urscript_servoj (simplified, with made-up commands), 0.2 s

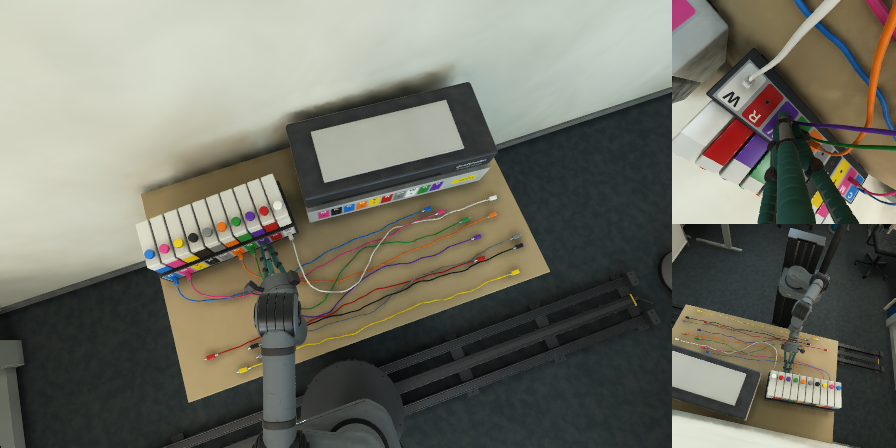R joints -65 81 74 122 11 -95 113, 640 81 68, 90 4 -43, -43 -2 -90, 16. Torso joints 806. Base. Camera 316 -45 1303, 26 -8 -96, -32 -95 -1
servoj([-1.1298, 1.4217, 1.2926, 2.1213, 0.1867, -1.6563, 1.9756])
rq_move(222)
set_torso([0.806])
set_base([0.000, 0.000, 0.0000])

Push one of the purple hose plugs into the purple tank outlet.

rq_move(200)
set_base([0.000, 0.000, 0.0002])
